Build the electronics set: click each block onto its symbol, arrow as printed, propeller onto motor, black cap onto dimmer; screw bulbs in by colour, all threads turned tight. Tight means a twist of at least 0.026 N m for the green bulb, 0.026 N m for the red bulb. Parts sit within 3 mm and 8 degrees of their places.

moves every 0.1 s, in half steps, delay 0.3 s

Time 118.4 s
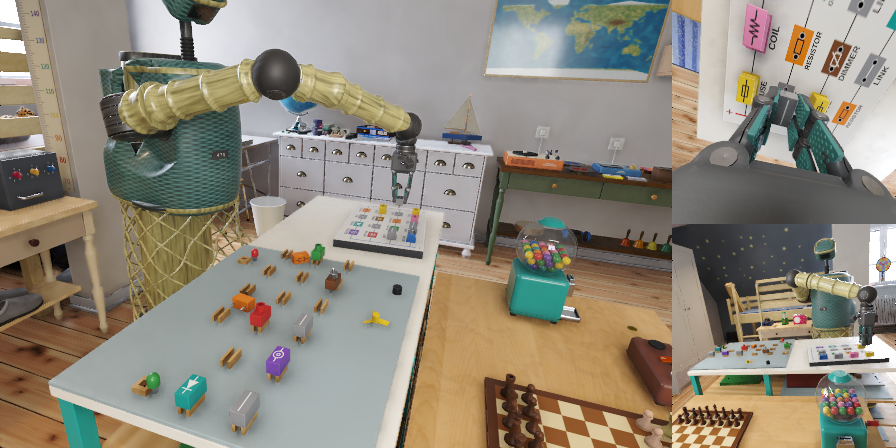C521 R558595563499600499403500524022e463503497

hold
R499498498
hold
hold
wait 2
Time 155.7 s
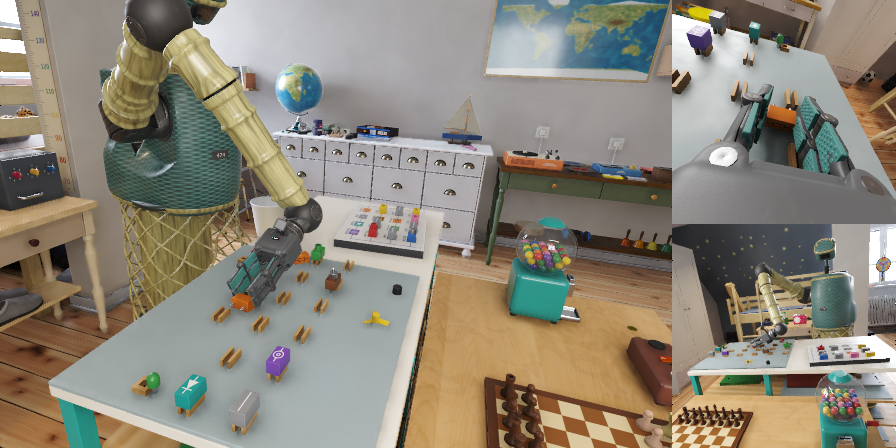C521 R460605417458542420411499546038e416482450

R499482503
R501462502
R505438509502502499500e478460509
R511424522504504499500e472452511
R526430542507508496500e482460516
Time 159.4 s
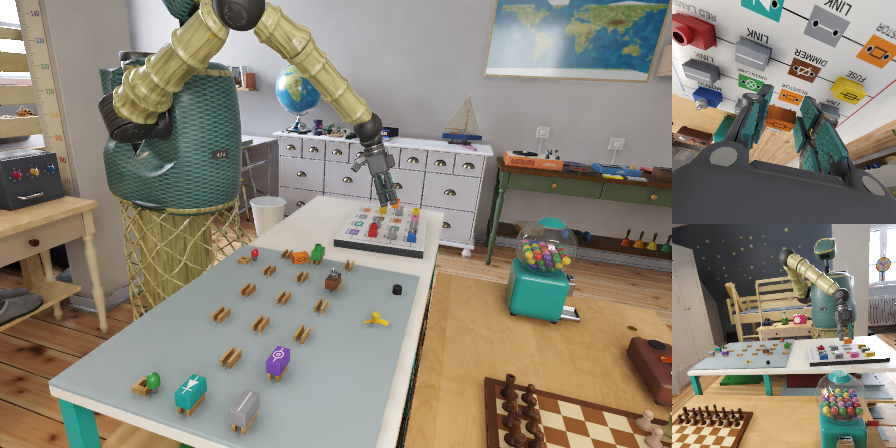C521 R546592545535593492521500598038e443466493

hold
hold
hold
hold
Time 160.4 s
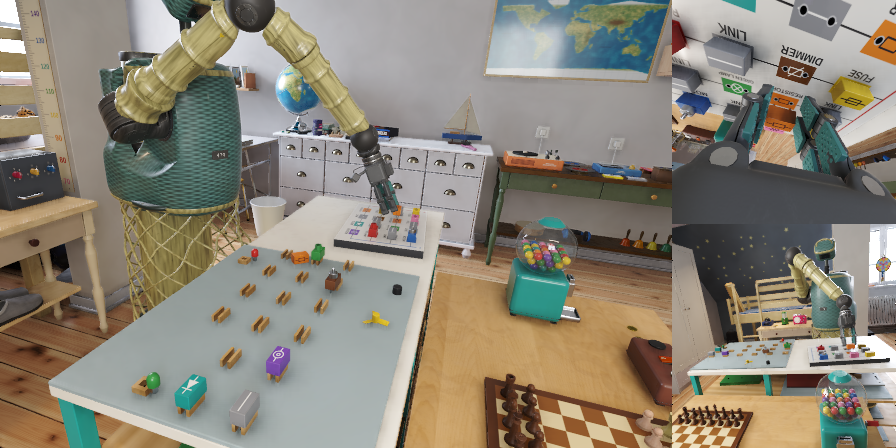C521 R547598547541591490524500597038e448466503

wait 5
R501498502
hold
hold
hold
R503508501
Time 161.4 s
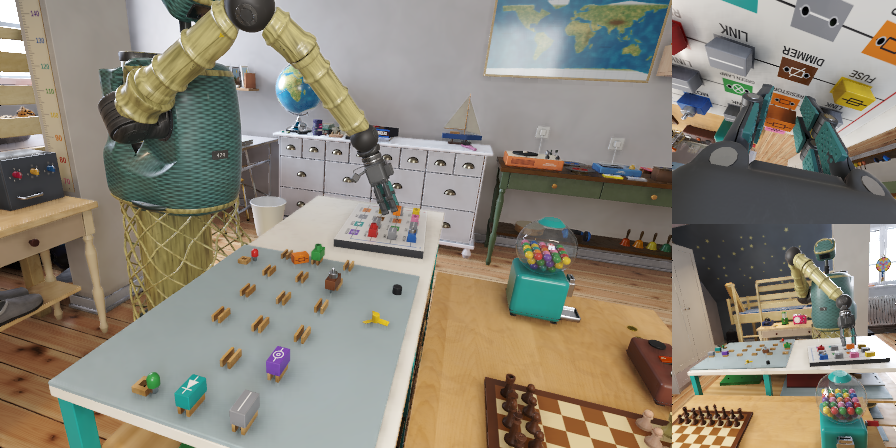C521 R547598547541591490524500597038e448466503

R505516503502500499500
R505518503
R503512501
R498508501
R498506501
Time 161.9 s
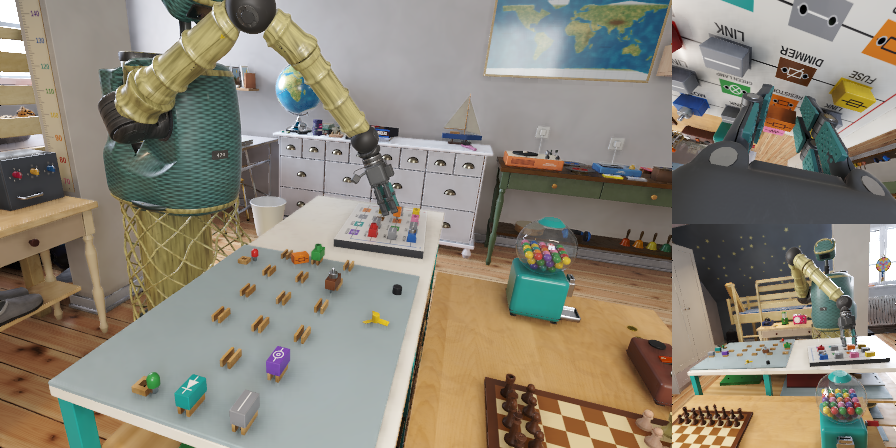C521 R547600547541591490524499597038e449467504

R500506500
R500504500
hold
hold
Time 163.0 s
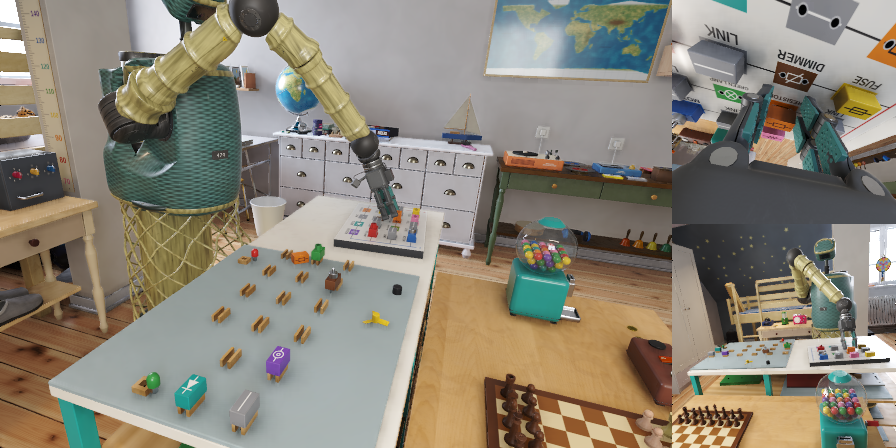C521 R548603547541591491524499597038e450468505

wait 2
R496490501
R494480500e491490490
R492466501e483482486
R490456501500498500500e477476488
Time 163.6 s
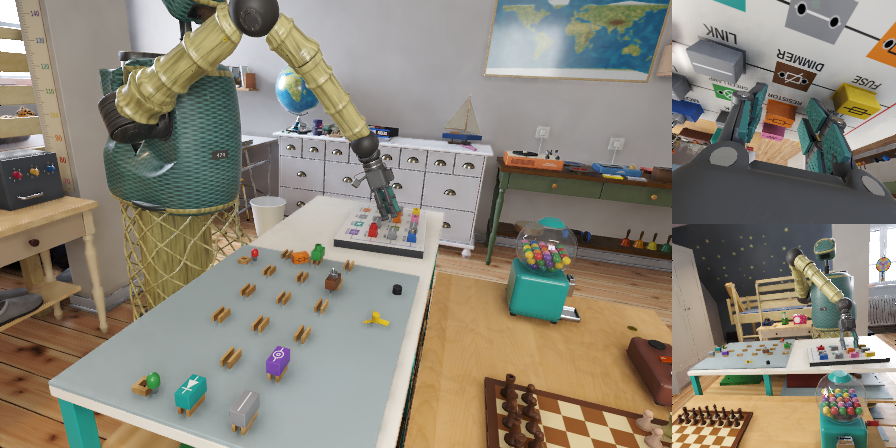C521 R548603547541591491524499597052e450468505

R489454504e476474491
R489462506e481480491
R496478501
R499494498
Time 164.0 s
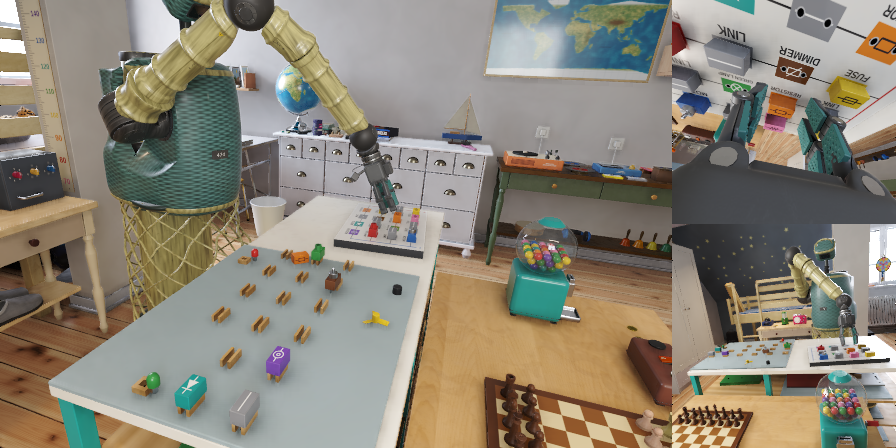C521 R546595548541591491524499597052e445463502

hold
R500500500
R502498499500498500500
R506500498501482504500
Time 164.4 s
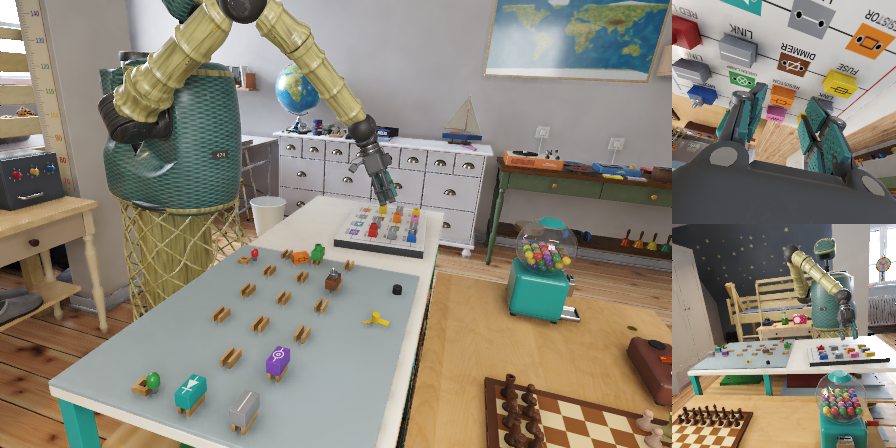C521 R545591548541591491523499597052e444461502

R512502498501462510500
R514502498500448515500e504574406
R512504498499442517500e506586408
R512502498497438518492e509590424
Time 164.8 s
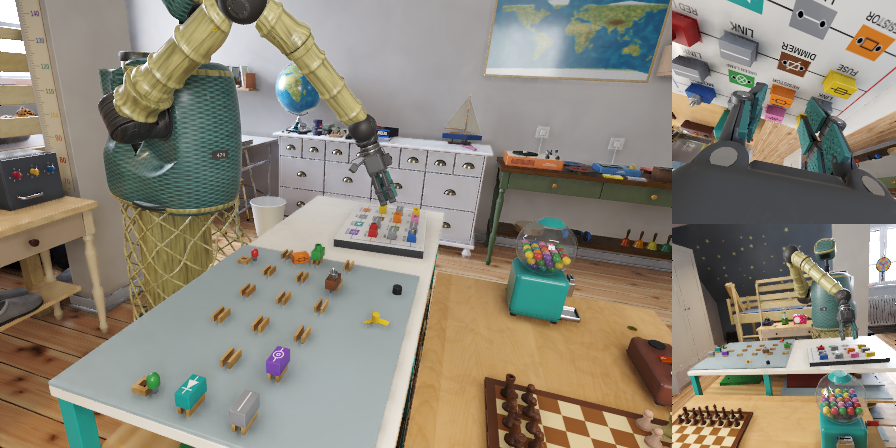C521 R545591548540591493518499598052e444463499

R514502498495432516500e514586445
R514502498493428517500e519578467
R514502498489424518500e526570490
R514502498485422517500e532560509
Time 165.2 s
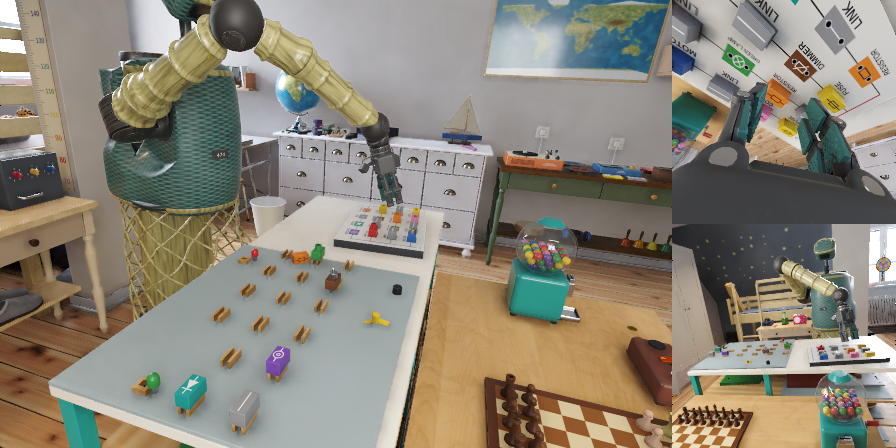C521 R548591548528596507476500597052e445480481

R514504498481420514500e535546525
R516502497480422510500e532528534
R516502497483436507500e525516534
R512500498487452504500e519510526
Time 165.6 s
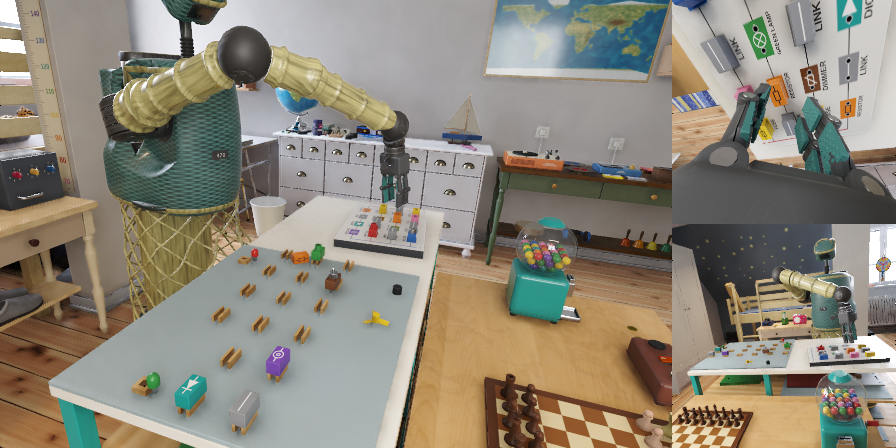C521 R551591547510599511428499569044e450496477

R506500500492474502500
hold
hold
R500500500
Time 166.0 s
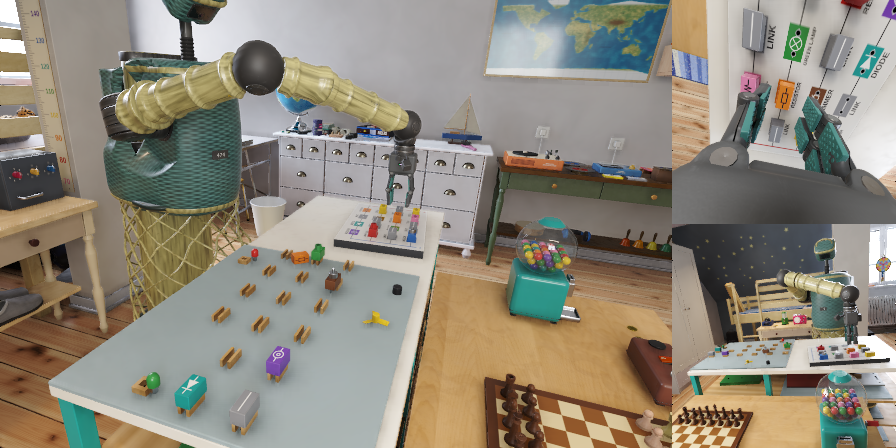C521 R554592546500600502404500528044e456501484

hold
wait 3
R497518499
R495538497
R497548497
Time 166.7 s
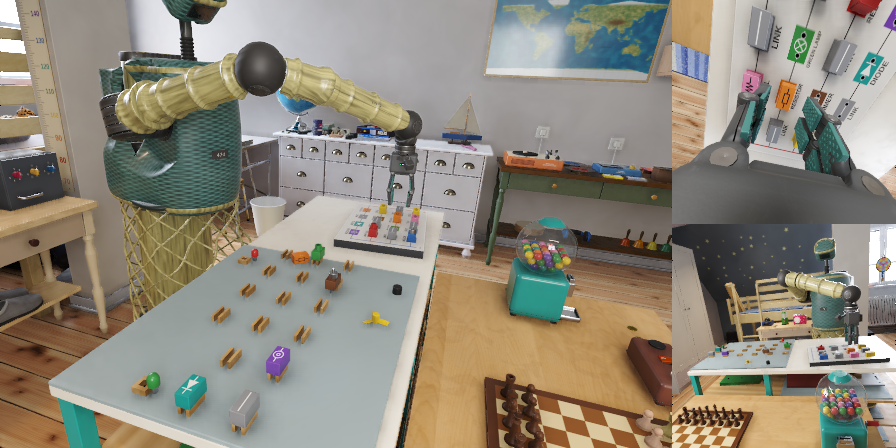C521 R555592546500600501403500524044e457501484

R499544498
R498532501e506522498
R498520501
hold
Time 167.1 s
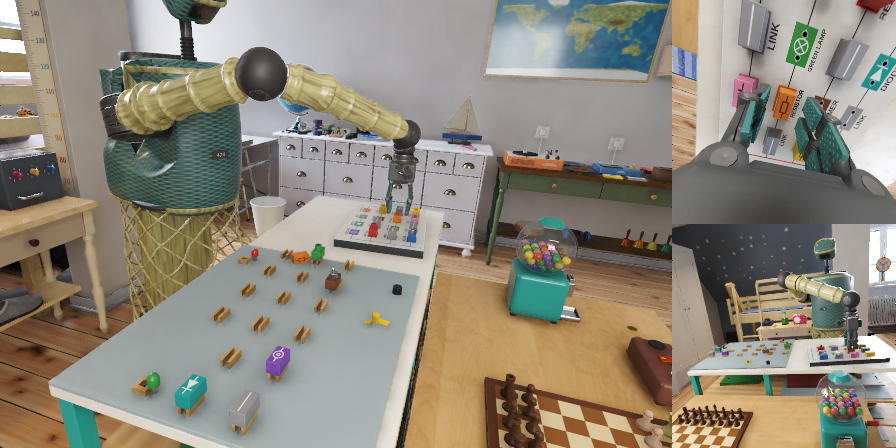C521 R554600545500600501403500525044e457503484

hold
R501500502499500498460
R500500500500500500460
R500500500500500500460
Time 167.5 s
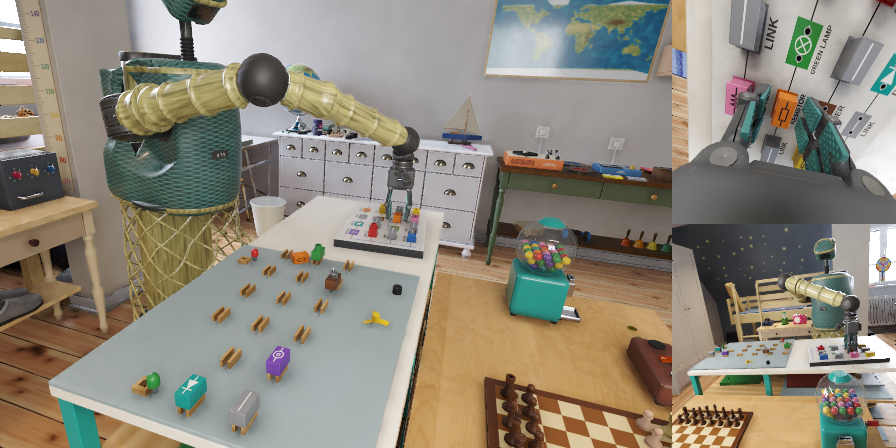C521 R554604545500600501403500525044e458507484

hold
hold
hold
hold
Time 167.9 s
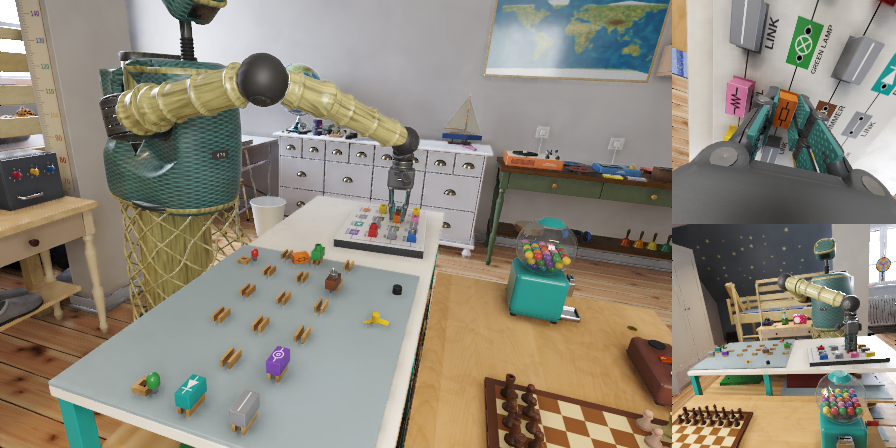C521 R554604545500600500403500525022e458506484

hold
R500514500503500501500
R499528498
R499540498
R500552500
R499552498
R499548498
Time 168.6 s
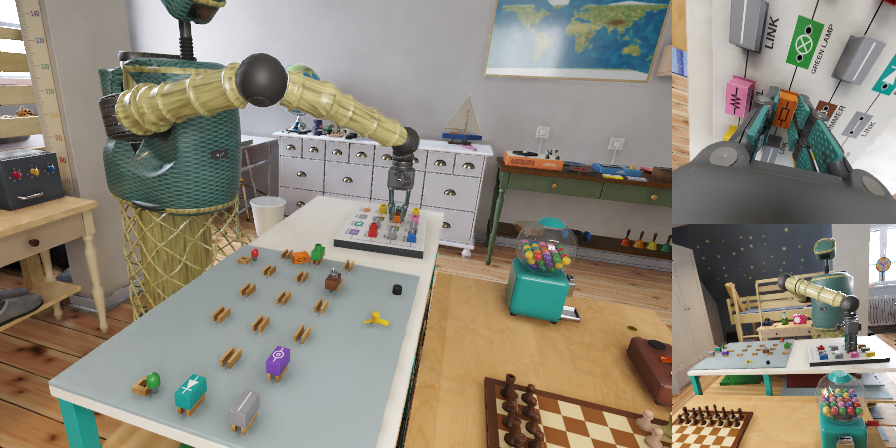C521 R554604545500600501403500525022e458507484

R499532498e502522493
R500516500
R499512498
hold
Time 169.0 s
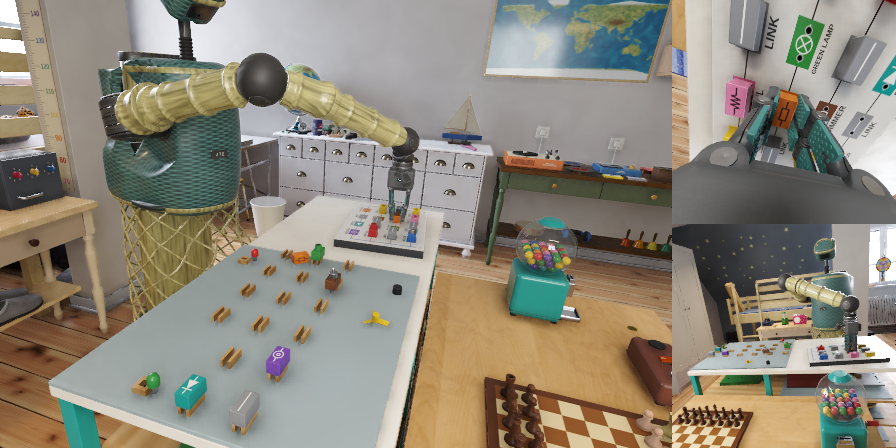C521 R554604545500600501403500525022e458507484

hold
R500502500
R500494500
hold
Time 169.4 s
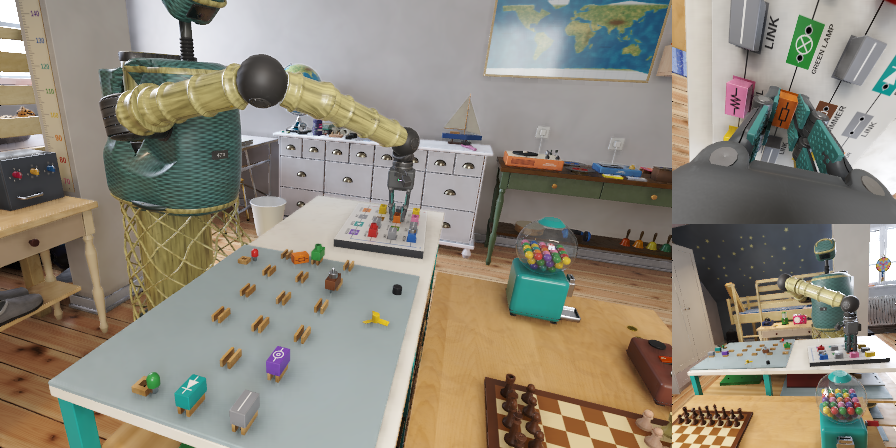C521 R554604545500600502403500525022e458507483

R499496498501500502500
hold
hold
R500496500501500502516
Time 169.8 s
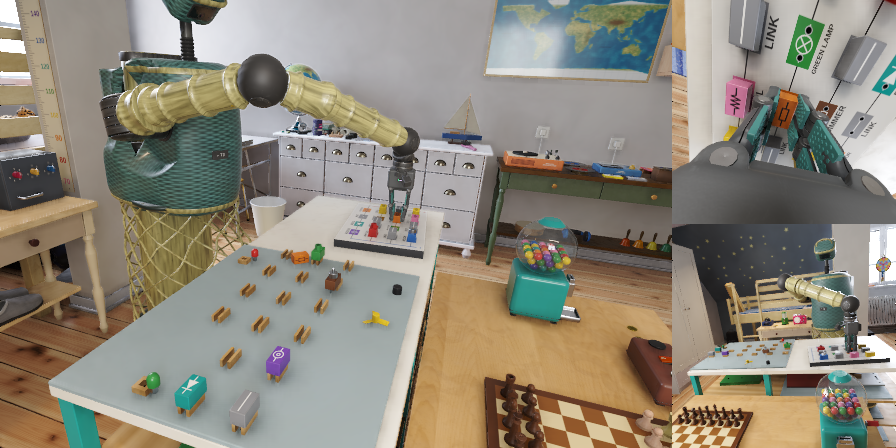C521 R554604545500600502403500525022e458507483

hold
hold
hold
hold
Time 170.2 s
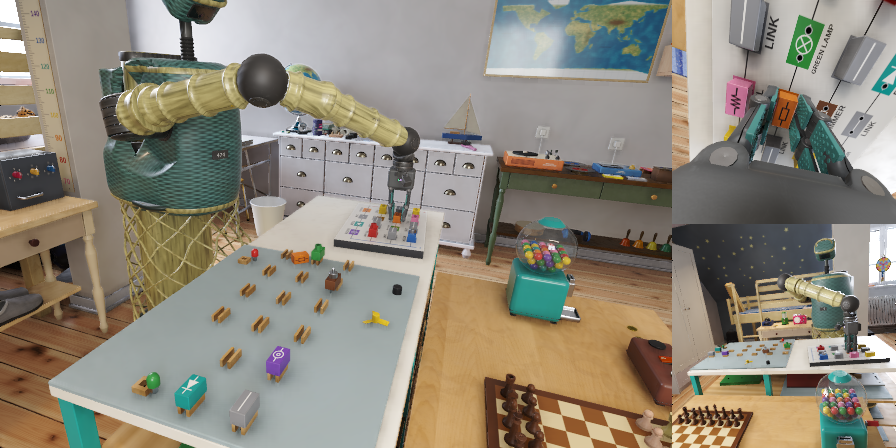C521 R554604545500600502403499525036e458507483

hold
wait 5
R497484499
R496466495
R488448475e478472478
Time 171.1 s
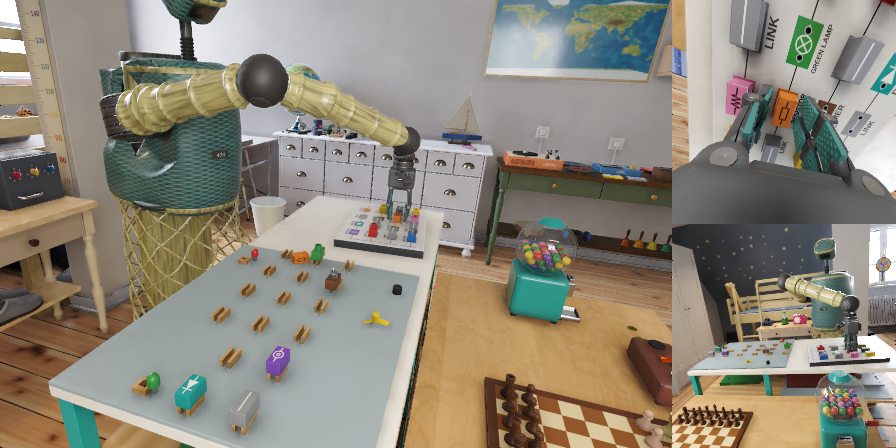C521 R554604545499600502403499525038e458507483

R477442453e463468457
R467456429e455470443
R460476412500502500506e448478435
R457494404500504500500e445488431
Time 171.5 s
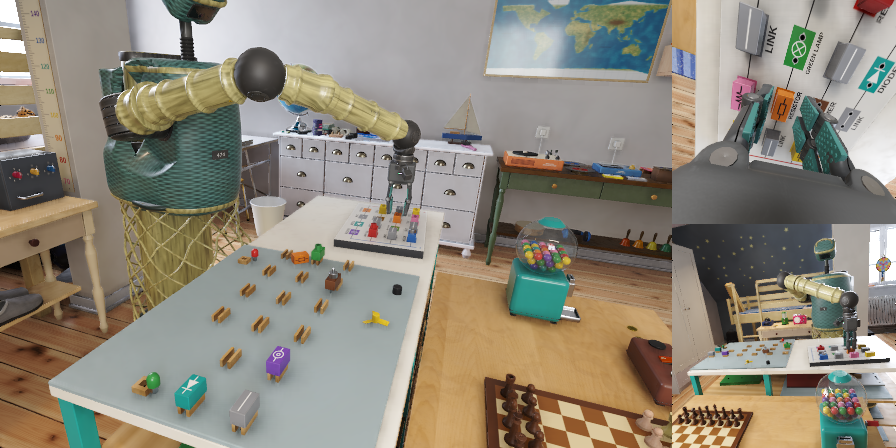C521 R553597543499600502403499524038e456503481

R457498403e443492432
R455498403500502500500e442490437
R454500401498504501500e441494439
R456500401e440498442
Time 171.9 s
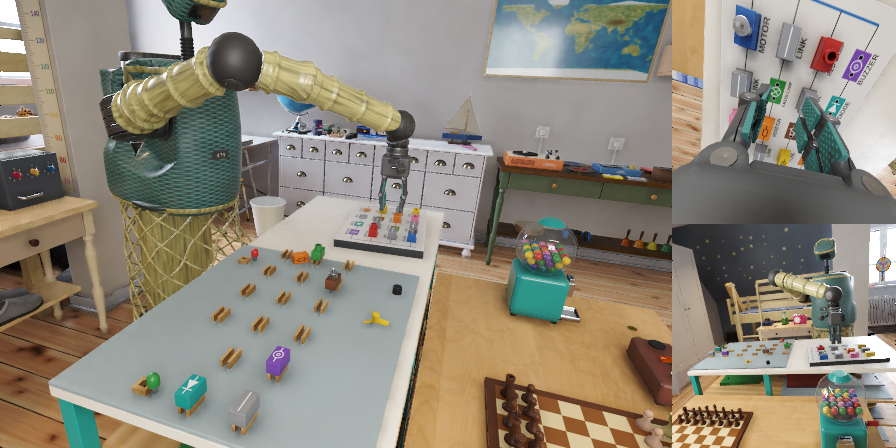C521 R545591525500600502403500526044e444498468

R457500403501504502500e441498445
R455500403501504502500e439498448
R455500403498504501500e438500450
R457500403e437500455
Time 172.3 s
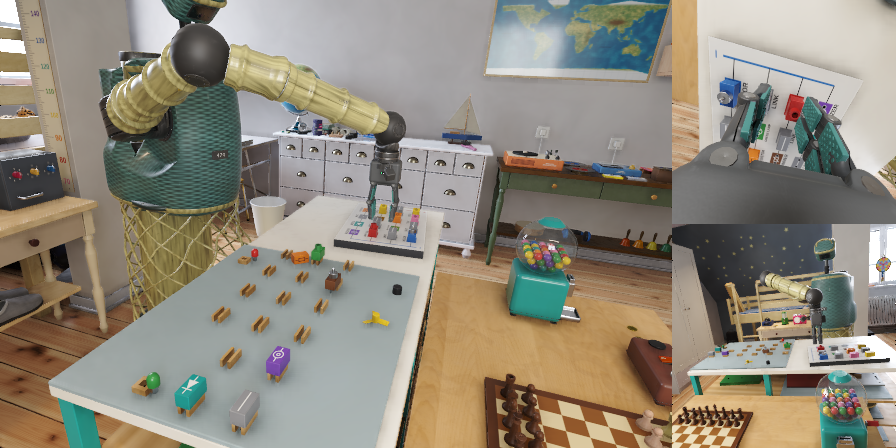C521 R534591501500600501404500528044e427496451

R457498404498502501500e438502457
R455498405498504501500e437502459
R455500403e437504461
R457500403500504500500e439506465
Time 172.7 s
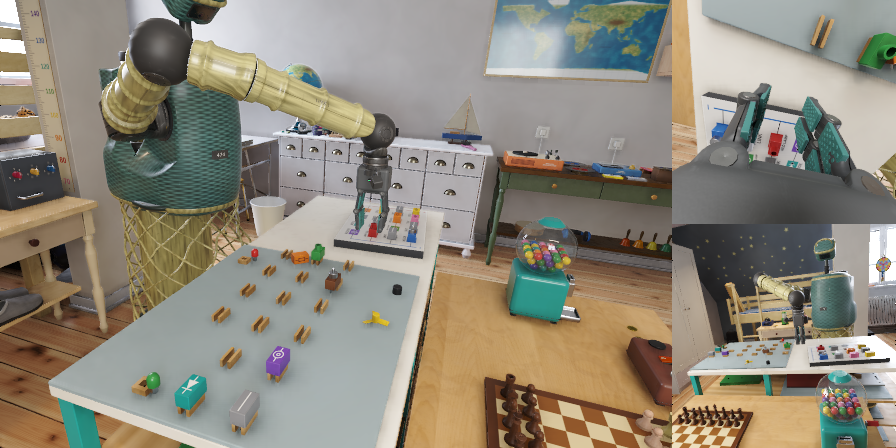C521 R524591480500600501405500531044e413497440

R457498404e442506468
R455500405498504501500e442508470
R456502407e445508473
R461504416500502500500e453510477
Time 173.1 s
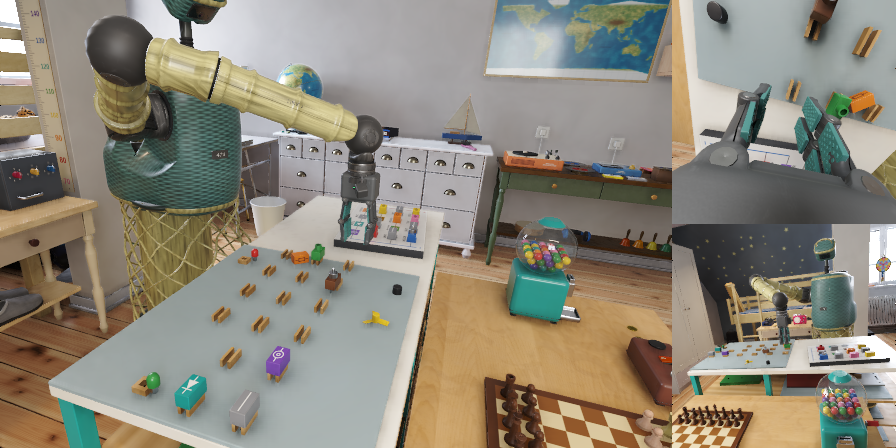C521 R514591459501600501406500533044e399498432

R469504430500502500500e463510482
R479508454498502501500e475508489
R488508476498502501500
R495504491
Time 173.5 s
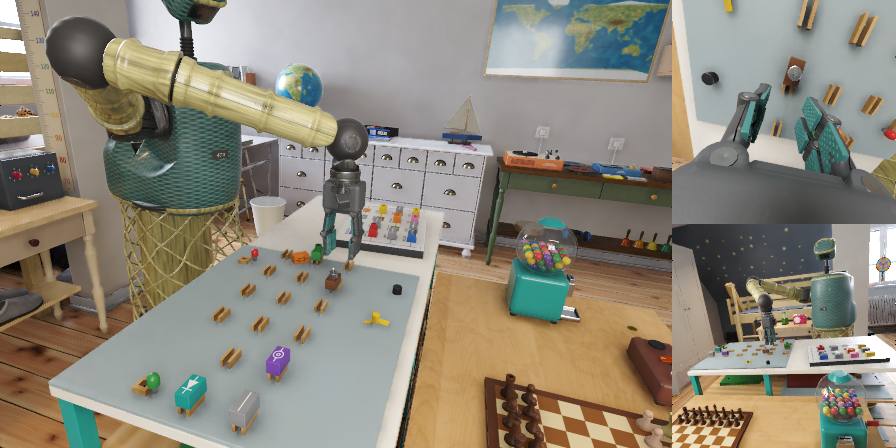C521 R506591441501600501406500535044e390499428

R499502498
R500500500
hold
hold
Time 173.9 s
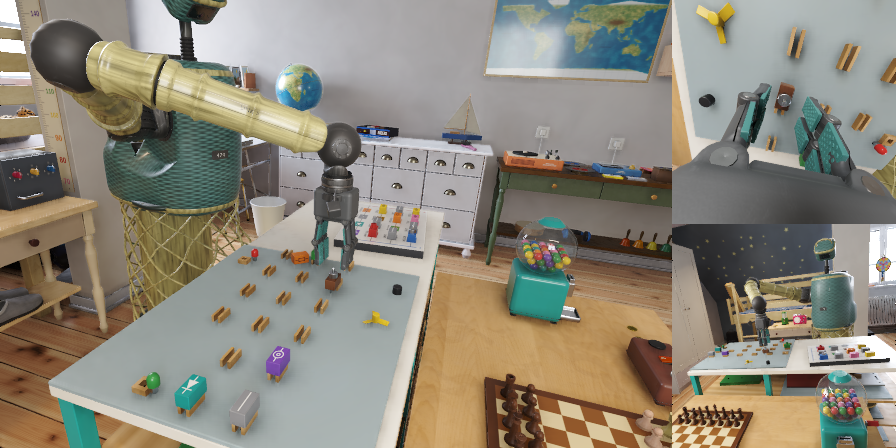C521 R502593435500600500407500536044e387501426

R503500501
R503510503503500503500
R503528501508498506500
R500544500508498506500
R500548500506500505500e513532496
